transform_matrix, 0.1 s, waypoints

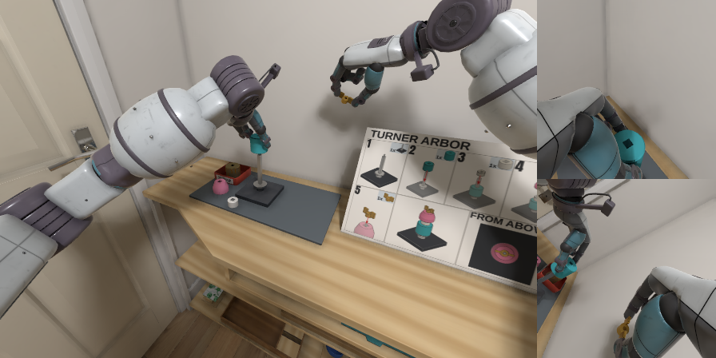R 885 -99 346, 60 9 -79, 38 84 39, 20, tips 22 30 153, 23 85 154, 9 56 78. L 875 145 212, 44 -35 -82, -62 -79 0, 31, tips 22 -22 153, 22 -92 155, 9 -55 79. Base. Head 9 30. Camera 267 14 433, 85 14 -50, 16 -99 0
right matrix: -0.698 0.384 0.604 0.885 0.539 0.837 0.091 -0.099 -0.471 0.389 -0.792 0.346; gripper: 0.020; thumb: 0.022 0.030 0.153; index: 0.023 0.085 0.154; middle: 0.009 0.056 0.078
left matrix: 0.649 -0.617 0.445 0.875 -0.505 -0.787 -0.353 0.145 0.568 0.005 -0.823 0.212; gripper: 0.031; thumb: 0.022 -0.022 0.153; index: 0.022 -0.092 0.155; middle: 0.009 -0.055 0.079
base: 0.000 0.000 0.000
head: 0.159 0.529

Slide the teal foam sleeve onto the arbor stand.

right matrix: -0.697 0.384 0.606 0.884 0.538 0.838 0.087 -0.098 -0.475 0.387 -0.791 0.345; gripper: 0.005; thumb: 0.022 0.044 0.150; index: 0.025 0.071 0.151
left matrix: 0.637 -0.632 0.440 0.875 -0.518 -0.775 -0.362 0.146 0.570 0.003 -0.821 0.196; gripper: 0.016; thumb: 0.022 -0.037 0.151; index: 0.024 -0.077 0.153
head: 0.163 0.529
